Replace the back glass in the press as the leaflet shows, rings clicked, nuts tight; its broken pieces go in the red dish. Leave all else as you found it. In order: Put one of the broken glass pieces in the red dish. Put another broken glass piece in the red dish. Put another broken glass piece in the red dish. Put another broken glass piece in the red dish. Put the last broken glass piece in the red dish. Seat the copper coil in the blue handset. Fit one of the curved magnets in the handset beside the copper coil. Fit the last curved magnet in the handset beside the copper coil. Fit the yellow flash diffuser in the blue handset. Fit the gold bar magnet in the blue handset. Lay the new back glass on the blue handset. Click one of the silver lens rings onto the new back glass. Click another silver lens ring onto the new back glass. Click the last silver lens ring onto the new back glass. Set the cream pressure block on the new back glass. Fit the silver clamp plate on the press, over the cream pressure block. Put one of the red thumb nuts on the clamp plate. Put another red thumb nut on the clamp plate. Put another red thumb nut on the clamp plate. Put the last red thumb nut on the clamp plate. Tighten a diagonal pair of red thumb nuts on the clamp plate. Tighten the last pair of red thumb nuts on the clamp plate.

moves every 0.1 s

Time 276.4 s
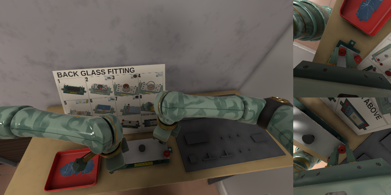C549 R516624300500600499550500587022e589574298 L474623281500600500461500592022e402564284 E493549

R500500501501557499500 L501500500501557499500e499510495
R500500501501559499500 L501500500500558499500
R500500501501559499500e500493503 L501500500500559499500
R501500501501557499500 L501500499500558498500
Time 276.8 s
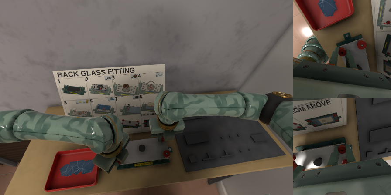C549 R515624300500600499600500503022e589571299 L474623282499600500557500582022e402567283 E493549

R501500501500557499500 L501500499500557498500e498511494
R501500501500558499500 L501500499500558499500
R501500501501558498500 L500500499500558499500e500511494
R501500501500558498500 L500500499500558498500
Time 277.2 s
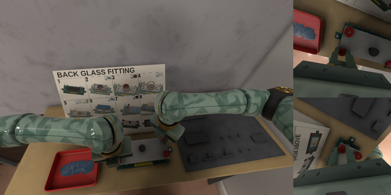C549 R515624300499600500566500425022e589567301 L474623281499600500600501507022e402571281 E493549

R501500501500558499500e499494503 L500500499500558498500
R501500501500559499500 L500500499500558499500
R501500500500559499500 L500500499500558499500e500510494
R501500500500558499500 L500500499500558499500
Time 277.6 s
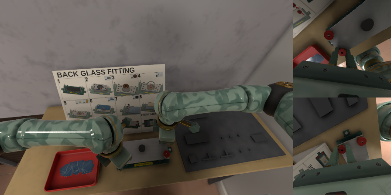C549 R515624300499600500482500402022e589564302 L474623281499600500568500427022e403575279 E493549

R501500500500558499500e499494503 L500500499500558499500
R501500500499558498500 L500500499500558499500e500512492
R501500500499558499500 L500500499500558499500
R501500500500554499500 L500500500500554499500
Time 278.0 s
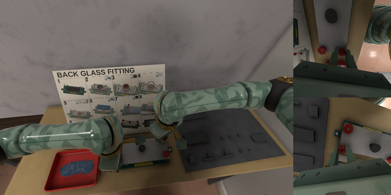C549 R515624300500600500412499453022e588561303 L474623281500600500485500401022e403579276 E493549

R501500500500533499500 L500500500500534499500
R501500500500511499500
hold
hold
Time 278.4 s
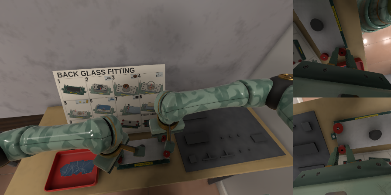C549 R516624300500600500402500481022e588559304 L474623281500600500457500410022e403581275 E493549

R500500500500475500510e500506498 L500500500500475500510e499499501
R500500500500450500509 L500499500499450500509
R501500500500442500500 L500499499499442500500
R500499499500442500500 L500499499500442501500e498491505
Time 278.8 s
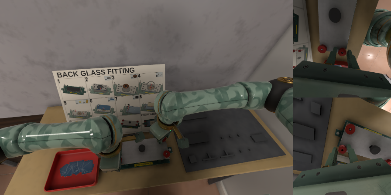C549 R516624300500600500430500429031e589562303 L474623281500600500515500401031e403578277 E493549

R500500499500441500500 L500499499500442501500
R500500499500442501500 L500500500500443500500
R500500499500442501500e501510496 L500500500500442500500
R500499500500442500500 L500499499499442501500
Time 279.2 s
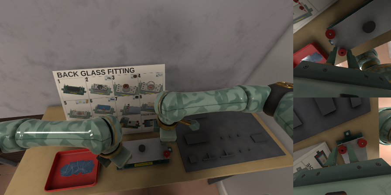C549 R516624300500600500512500401031e589565302 L474623281500600500587500450031e402574279 E493549

R500500500500442500500 L500499499499442501500e500492505
R500500500500442501500 L500499500500442501500
R500500499500442501500 L500500500500442501500
R500499500500442501500 L500499500500442500500e500493503
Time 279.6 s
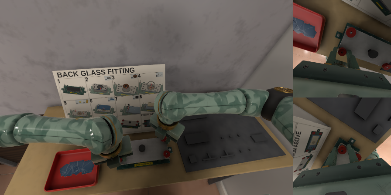C549 R516624300500600499579500439031e589568301 L474622281500600500596500526031e402569282 E493549

R500499500500443500500 L500500500500443500500
R500500499500442500500e499510495 L500500500499443501500
R500500499500442501500 L500499499499443501500
R500500499500442501500 L501499499500441500500e500493503
